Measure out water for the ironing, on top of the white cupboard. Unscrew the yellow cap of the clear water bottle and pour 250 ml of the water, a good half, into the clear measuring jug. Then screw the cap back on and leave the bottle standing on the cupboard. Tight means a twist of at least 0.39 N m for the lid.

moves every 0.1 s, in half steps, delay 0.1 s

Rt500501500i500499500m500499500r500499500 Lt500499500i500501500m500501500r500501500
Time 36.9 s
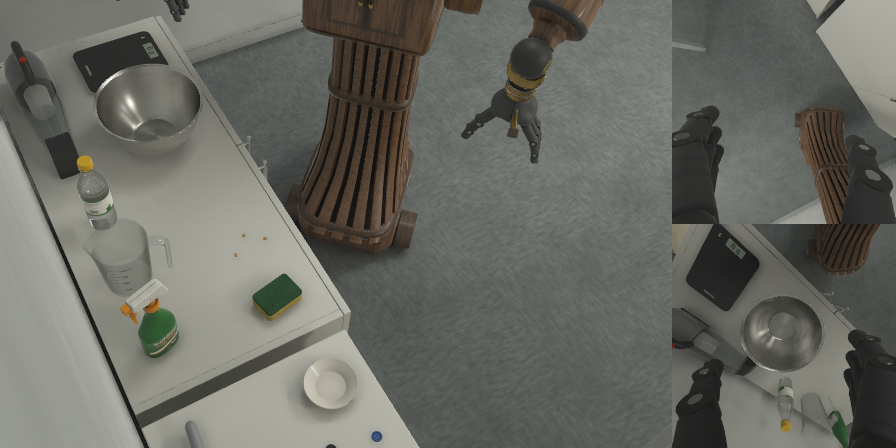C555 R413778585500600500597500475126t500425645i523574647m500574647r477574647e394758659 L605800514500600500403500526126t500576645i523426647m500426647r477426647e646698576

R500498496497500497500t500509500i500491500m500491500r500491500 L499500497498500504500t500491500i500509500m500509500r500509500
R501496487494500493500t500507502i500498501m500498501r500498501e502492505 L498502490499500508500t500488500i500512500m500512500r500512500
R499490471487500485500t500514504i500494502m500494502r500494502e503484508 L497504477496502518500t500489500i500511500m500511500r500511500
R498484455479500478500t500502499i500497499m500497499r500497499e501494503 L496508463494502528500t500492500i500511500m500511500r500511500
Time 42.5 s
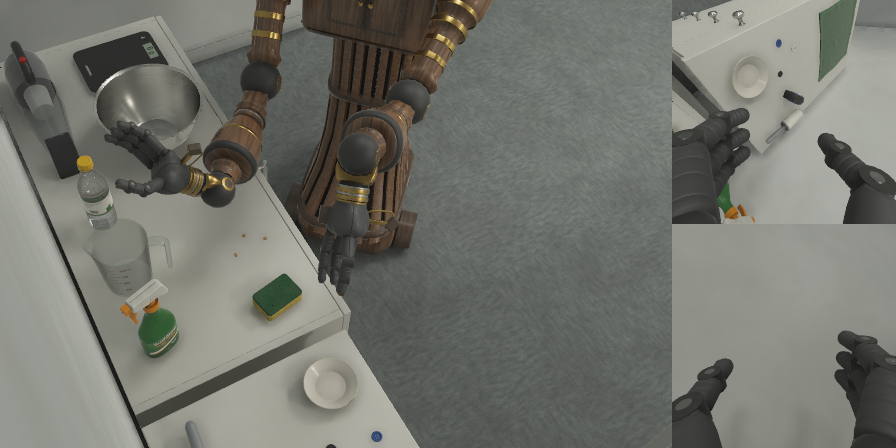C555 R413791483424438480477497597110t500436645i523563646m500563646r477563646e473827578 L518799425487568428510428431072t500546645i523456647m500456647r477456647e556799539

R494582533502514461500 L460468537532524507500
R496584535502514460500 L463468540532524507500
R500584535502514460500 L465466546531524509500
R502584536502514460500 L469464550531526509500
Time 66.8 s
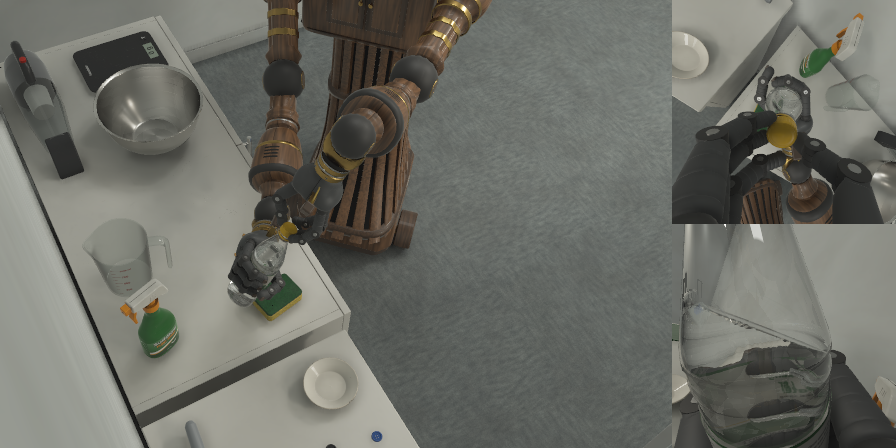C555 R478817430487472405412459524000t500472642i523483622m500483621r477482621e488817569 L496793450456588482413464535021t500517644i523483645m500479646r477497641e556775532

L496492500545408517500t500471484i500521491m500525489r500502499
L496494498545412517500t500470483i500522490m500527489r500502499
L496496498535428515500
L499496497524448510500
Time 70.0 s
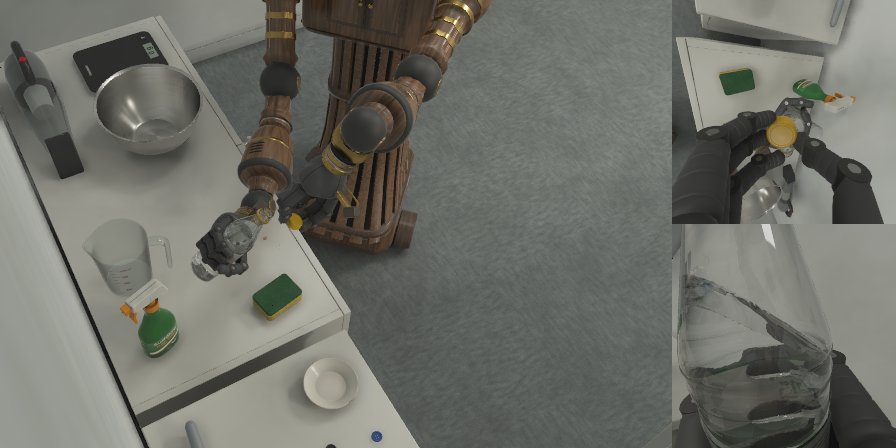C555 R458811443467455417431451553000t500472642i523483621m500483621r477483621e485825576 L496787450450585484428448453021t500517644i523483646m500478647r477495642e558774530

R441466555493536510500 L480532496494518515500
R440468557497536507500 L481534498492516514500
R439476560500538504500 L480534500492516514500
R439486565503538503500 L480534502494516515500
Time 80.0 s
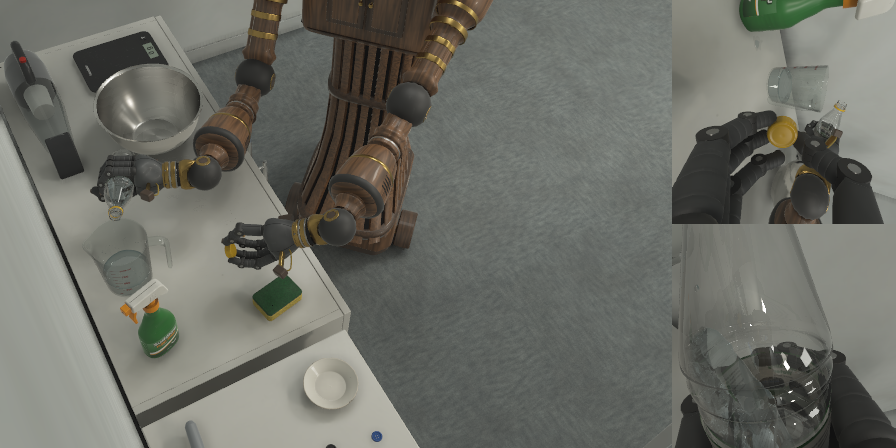C555 R389830501401499486497405530000t500470642i523483621m500483621r477483621e469837592 L466837466409541503460409507021t500518644i523483645m500479646r477495642e557802540

hold
hold
hold
hold
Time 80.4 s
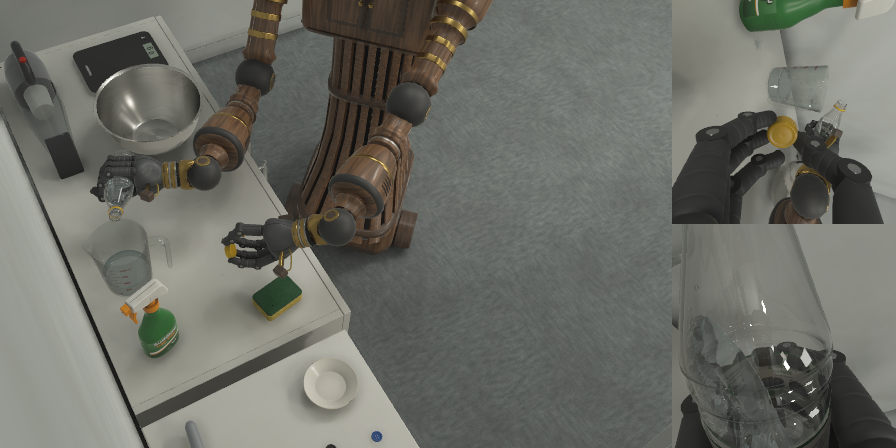C555 R389830501401499486497405530000t500470642i523483621m500483621r477483621e469837591 L466837466409541503460409507021t500518644i523483645m500479646r477495642e557802540

hold
hold
hold
hold
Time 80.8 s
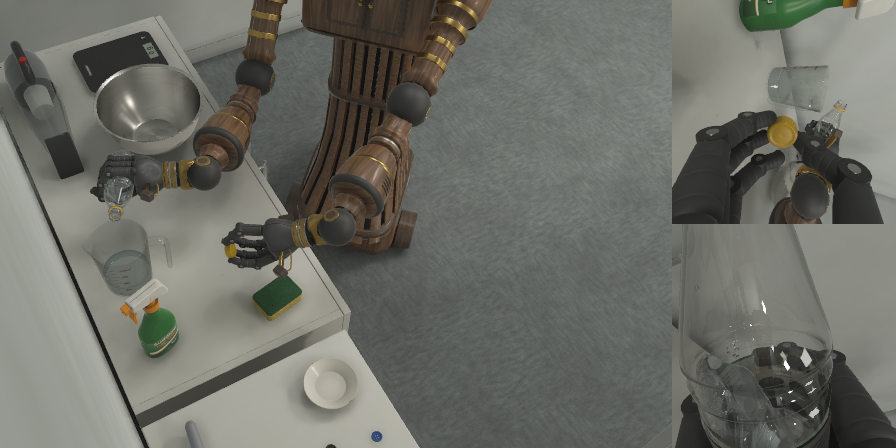C555 R389830501401499486497405530000t500470642i523483621m500483621r477483621e469837591 L466837466409541503460409507021t500518644i523483645m500479646r477495642e557802540

hold
hold
hold
hold
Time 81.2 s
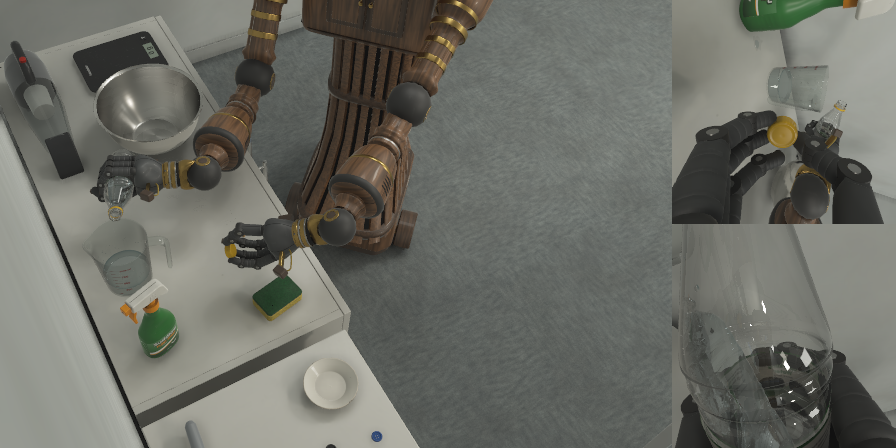C555 R389830501401499486497405530000t500470642i523483621m500483621r477483621e469837591 L466837466409541503460409507021t500518644i523483645m500479646r477495642e557802540

hold
hold
hold
hold
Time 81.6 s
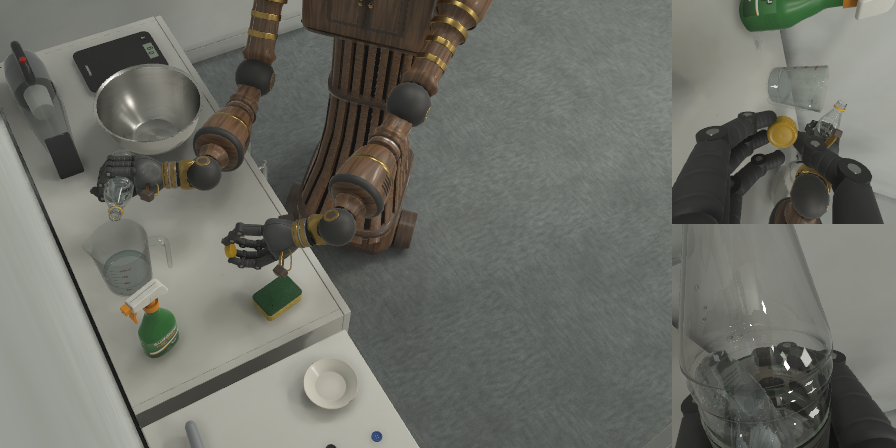C555 R389830501401499486497405530000t500470642i523483621m500483621r477483621e469837591 L466837466409541503460409507021t500518644i523483645m500479646r477495642e557802540

hold
hold
hold
hold
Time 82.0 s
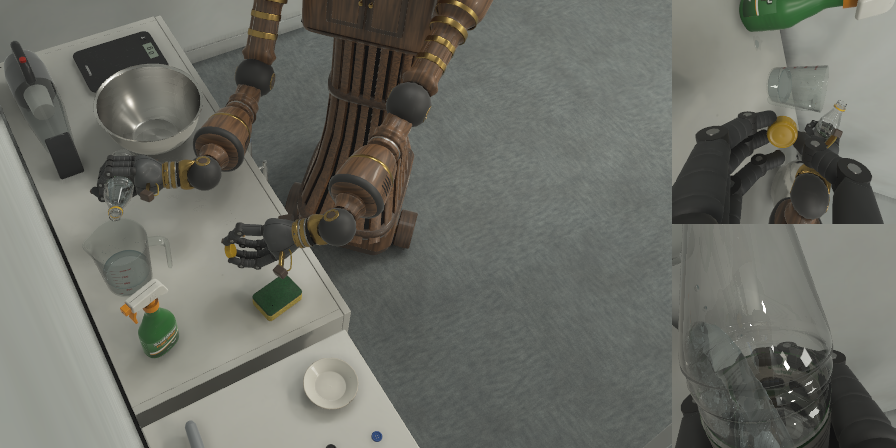C555 R389830501401499486497405530000t500470642i523483621m500483621r477483621e469837591 L466837466409541503460409507021t500518644i523483645m500479646r477495642e557802540

hold
hold
Lt500480491m500521491
hold
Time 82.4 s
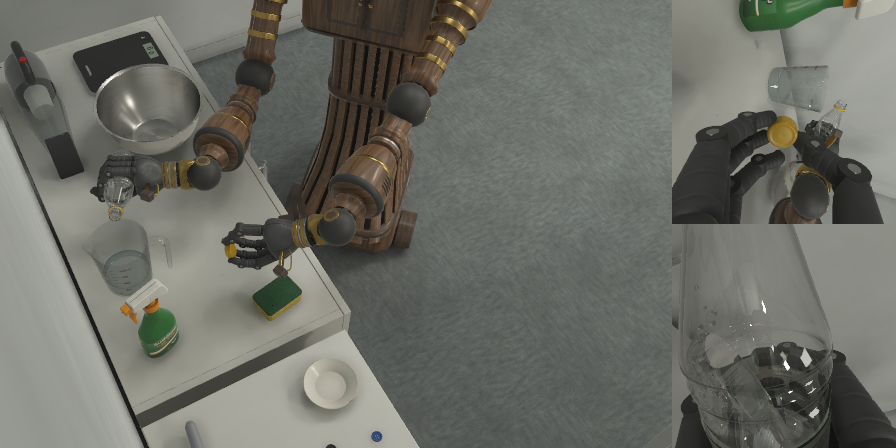C555 R389830501401499486497405530000t500470642i523483621m500483621r477483621e469837591 L466837466409541503460409507021t500518644i523483645m500479646r477495642e557802540

R502496501 L502496501
R507490499496498500500 L506490496
R514482497492496503500 L512482488499498497500
R527470492486494507500 L520466478501496494500
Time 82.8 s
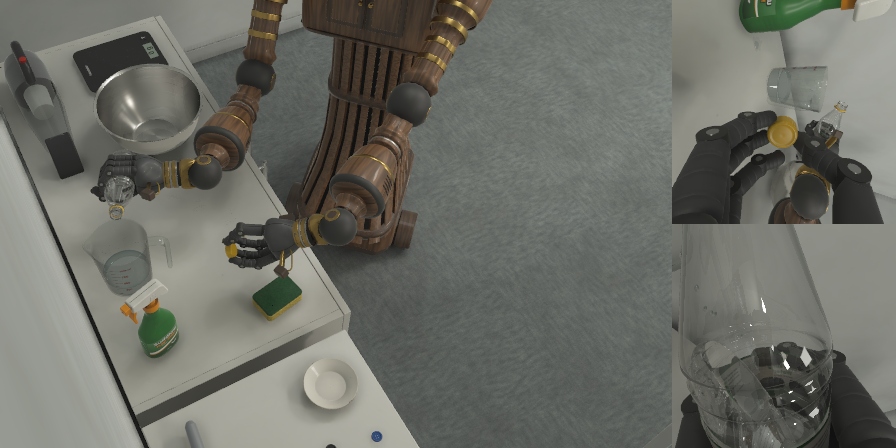C555 R390829500401499485497405532000t500470642i523483621m500483621r477483621e469837592 L467836465409541503459409507021t500518644i523483645m500479646r477495642e557802540

R539458486480490511500 L527454473502494490500
R548452484477486514500 L531448470504494486500
R555450480474482515500 L533448471506492485500
R555452474472480514500 L532444472506490485500
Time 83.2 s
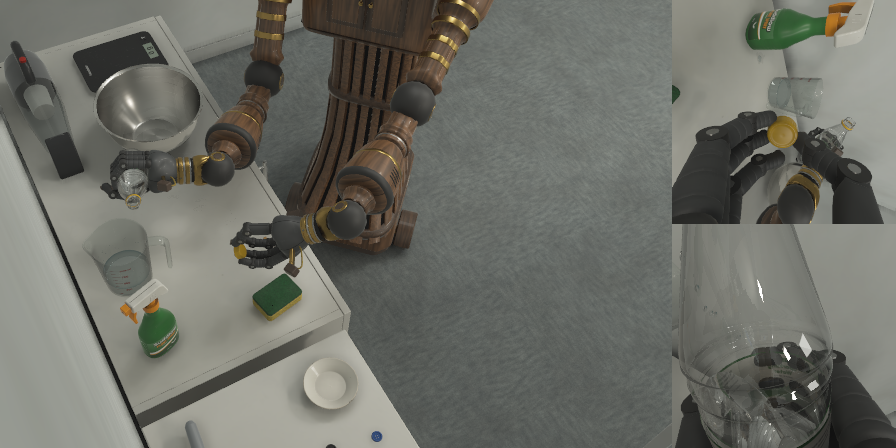C555 R399820497403487478501411546000t500470642i523483621m500483621r477483621e474839592 L472826459412548500452412503021t500518644i523483645m500479646r477495642e559799537

R554454467472480514500 L530444476507488484500
R553462460475476513500 L529446478510486482500
R551468453475474511500 L528450482510486482500
R550472446478472510500 L526452485509486484500
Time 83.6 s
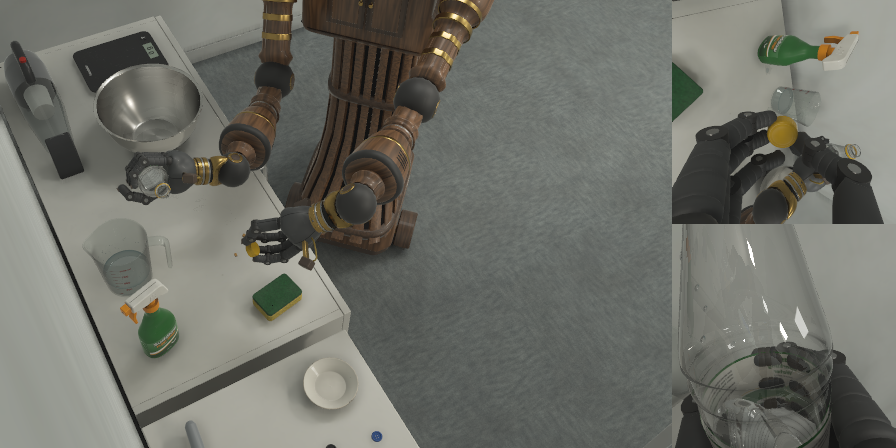C555 R411811489410473467500423563000t500470642i523483621m500483621r477483621e481839592 L479815453419559496442419492021t500518644i523483645m500479646r477495642e560793534

R551474439479470508500 L525450487509486484500
R552480436481468505500 L526454490508484482500
R553482434482466505500 L526454492507484484500
R554482436483466504500 L524456495509484484500
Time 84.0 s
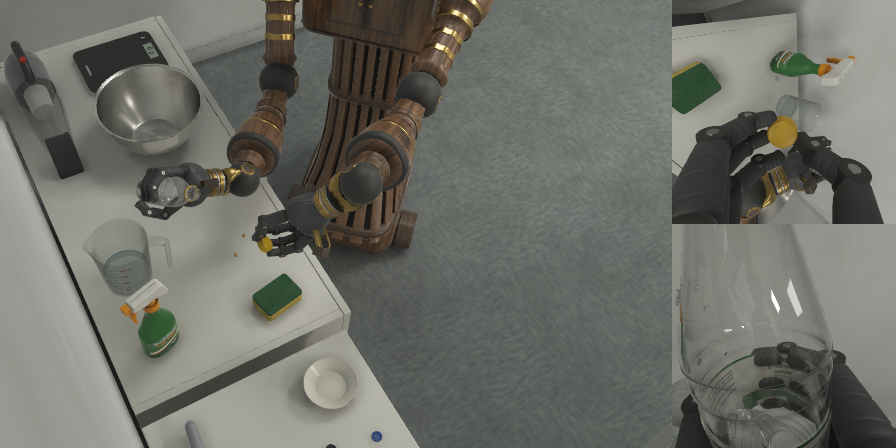C555 R422806475420462453488434574000t500470642i523483621m500483621r477483621e484836587 L485805450428569491434428480021t500518644i523483645m500479646r477495642e560787532

R556486437484466502500 L523456497509484484500
R558490438487464501500 L522458499507484484500
R559496441488464501500 L523460501506484485500
R559504445490464498500 L523458503506484485500
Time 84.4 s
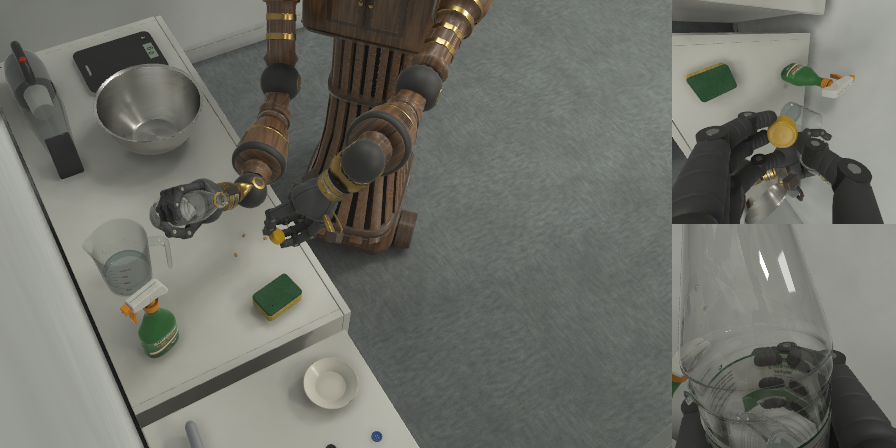C555 R435804461435455439470442576000t500470642i523483621m500483621r477483621e485831582 L490796449438577487429438467021t500518644i523483645m500479646r477495642e559781531

R560510448493464497500 L524460504506482485500
R558518451495462496500 L524458504506482485500
R559522454499462493500 L524462506506482485500
R559528456502464490500 L521466507506484487500
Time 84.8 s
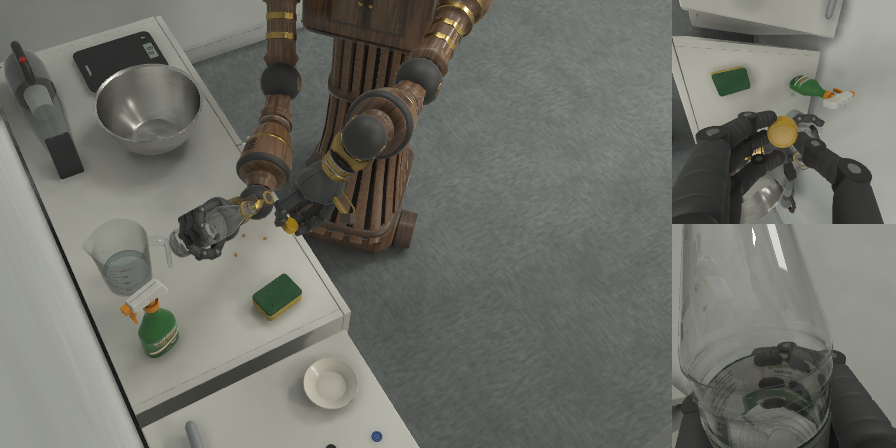C555 R449807449452453426448447567000t500470642i523483621m500483621r477483621e485827578 L496788450448584483428447455021t500518644i523483645m500479646r477495642e558776531

R558528458505464489500 L518470508505486489500
R560528458507464488500 L513478506503490493500
R560522458508466486500 L507486503502494496500
R559520460510468482500 L504494502
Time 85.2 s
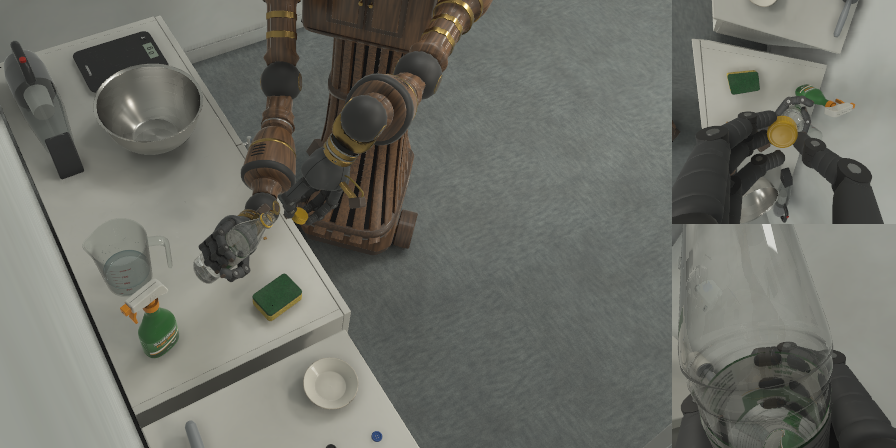C555 R462813439469459414428451549000t500470642i523483621m500483621r477483621e486824575 L499782451456588482430453446021t500518644i523483645m500479646r477495642e557772531

R558516462512470483500
R551510468511476485500
R542504475509482489500
R529502484506486492500
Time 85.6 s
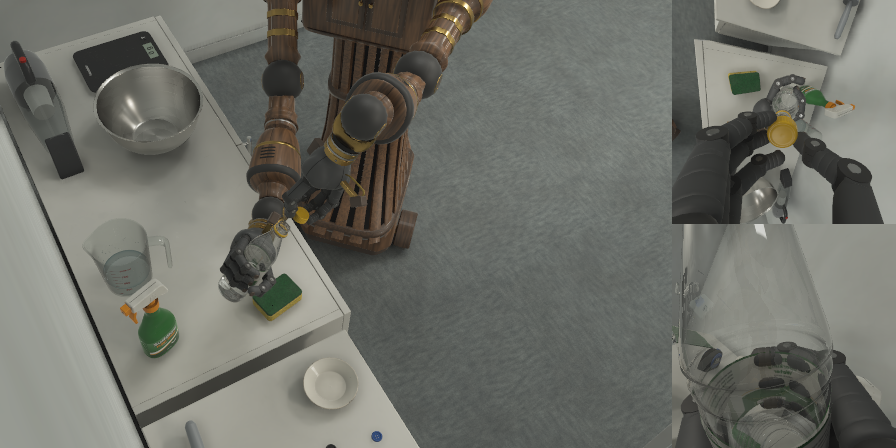C555 R474817432483468407415457531000t500470642i523483621m500483621r477483621e487819570 L500782451456588482430454446021t500518644i523483645m500479646r477495642e557771530

R517500492504492495500
R508500497503496497500
hold
hold
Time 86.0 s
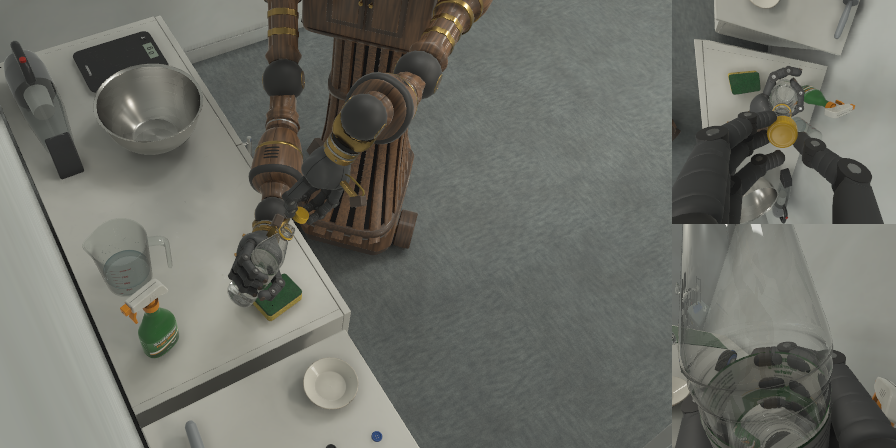C555 R478817430487471405412460525000t500470642i523483621m500483621r477483621e487817569 L500782451456588482430454446021t500518644i523483645m500479646r477495642e557771530

L495508502
L488520501
L485528500
L486530498
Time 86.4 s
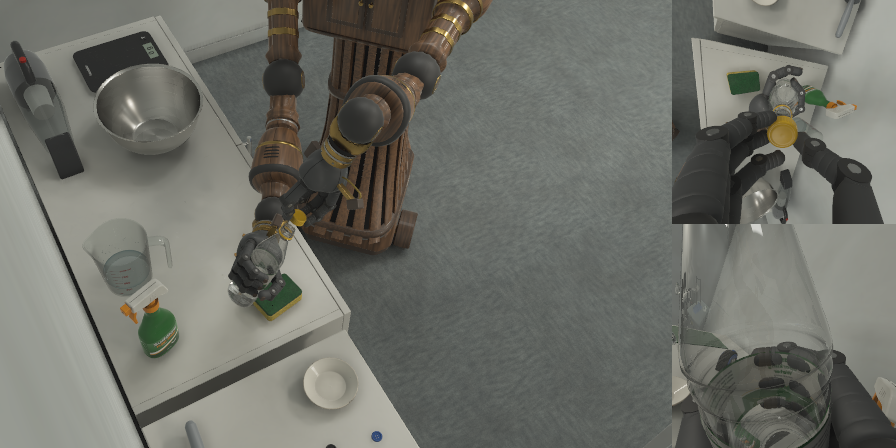C555 R478817430487471405412460525000t500470642i523483621m500483621r477483621e487817569 L498785451456588482430454446021t500518644i523483645m500479646r477495642e556772531

L486526496
L491520496
L493512497
L496508500
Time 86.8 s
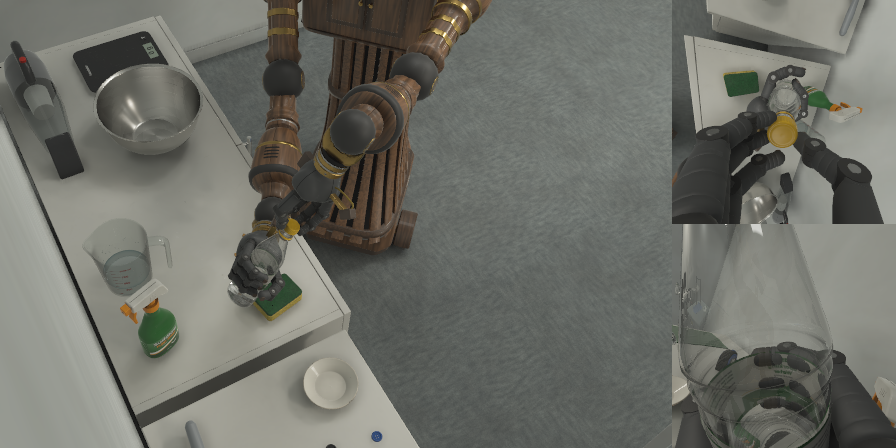C555 R478817430487471405412460525000t500470642i523483621m500483621r477483621e487817569 L496791450456588482430454446021t500518644i523483645m500479646r477495642e556773531

L497504503495510498500
L499504502489524495500t500476489i500518493m500523491r500502499
L503504503476548490500t500472486i500520491m500524490r500504498
L505506504465570485500t500469483i500522490m500526489r500505497
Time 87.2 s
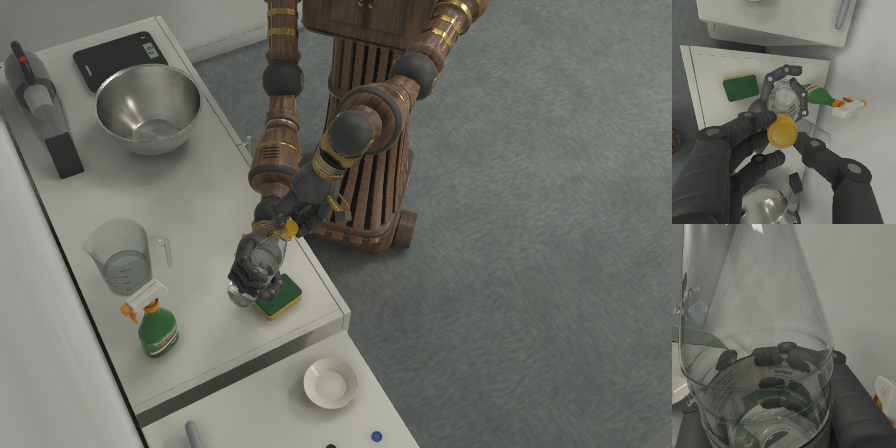C555 R478818430487471405412460525000t500470642i523483621m500483621r477483621e487817569 L495791450456588482422453458021t500518644i523483645m500479646r477496642e555773532

L505508504460582482500
R500496500 L505508504458584482500
L505508502458584482500t500470484
L506508501460584482500
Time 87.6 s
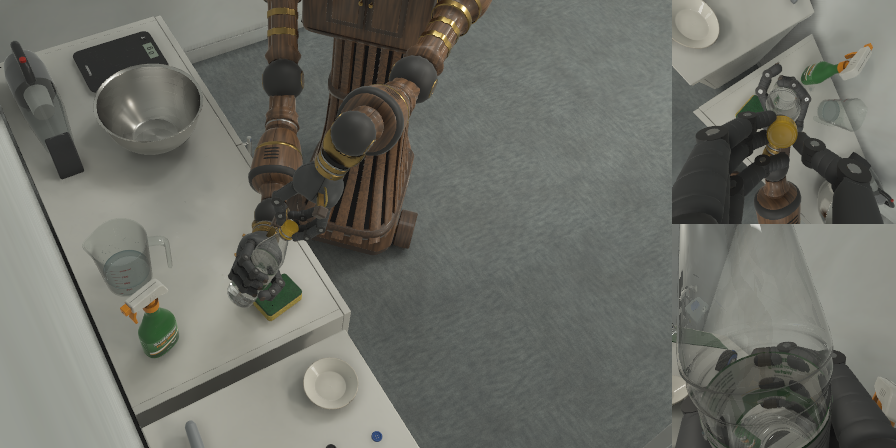C555 R478818430487470405412460525000t500470642i523483621m500483621r477483621e487817569 L496792450456588481411461523020t500517644i523483645m500479646r477500639e556776532

L507508499460584482500
L507508499460584482500
L508508497458584482500
L507506494458584482500
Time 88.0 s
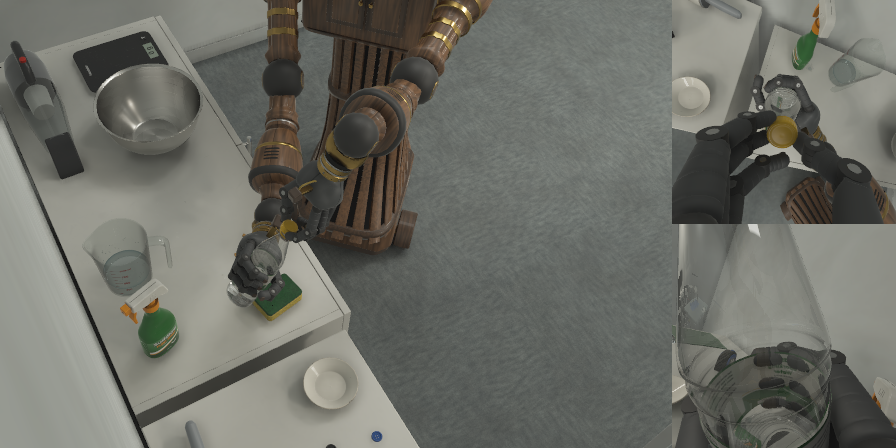C555 R478818430487470406412459525000t500470642i523483621m500483621r477483621e487817569 L497792450456588482441487580020t500517644i523483645m500479646r477500639e556776532

L505506493458584482500
L505506493460584482500
L503506493460584482500
Rt500504500r500494494 L501504492458584482500
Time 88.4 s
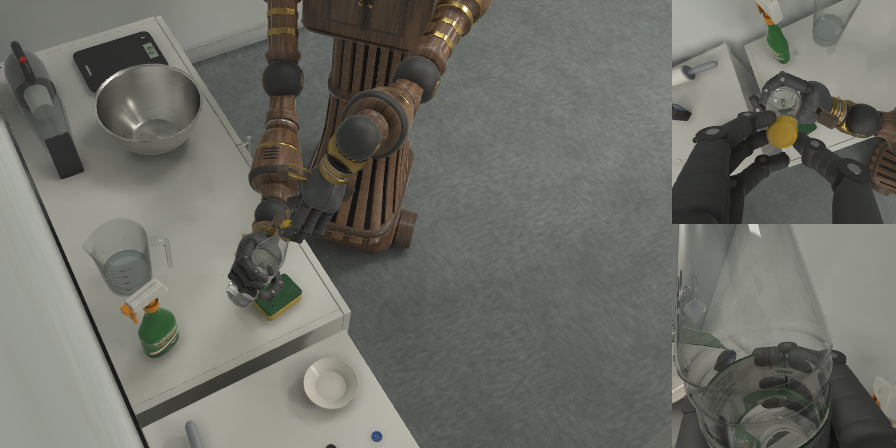C555 R478818430487470406412459525000t500470642i523483622m500483622r477483622e487817569 L498792449456588482499520598020t500517644i523483645m500479646r477500639e557775531

Ri500494493m500494493r500494493 L501504494458584482500
L499504493458584482500
L498504495458584482500
L497504497458584482500
